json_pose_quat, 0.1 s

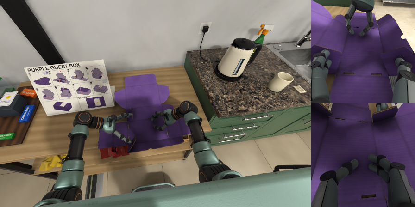R 493 -49 822, 13 70 -70, 98 3 21, 22, tips 0 -19 144, 12 20 147, -12 20 147. L 461 96 860, 3 -82 -57, -100 -4 0, 126, tips 0 82 142, 12 -80 143, -12 -80 143. Base. Head -7 54. Camera 122 -8 1532, 58 -7 -81, -12 -99 0
{"right": {"position": [0.493, -0.049, 0.822], "rotation": [0.201, -0.613, -0.688, -0.332], "gripper": 0.022, "thumb": [0.000, -0.019, 0.144], "index": [0.012, 0.020, 0.147], "middle": [-0.012, 0.020, 0.147]}, "left": {"position": [0.461, 0.096, 0.860], "rotation": [0.319, 0.639, -0.615, 0.334], "gripper": 0.126, "thumb": [0.000, 0.082, 0.142], "index": [0.012, -0.080, 0.143], "middle": [-0.012, -0.080, 0.143]}, "base": [0.000, 0.000, 0.000], "head": [-0.121, 0.942]}

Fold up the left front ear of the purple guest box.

{"right": {"position": [0.488, -0.049, 0.807], "rotation": [0.197, -0.614, -0.691, -0.327], "gripper": 0.042, "thumb": [0.000, -0.039, 0.149], "middle": [-0.012, 0.020, 0.146]}, "left": {"position": [0.461, 0.081, 0.853], "rotation": [0.319, 0.640, -0.614, 0.333], "thumb": [0.000, 0.080, 0.143], "index": [0.012, -0.080, 0.144]}}
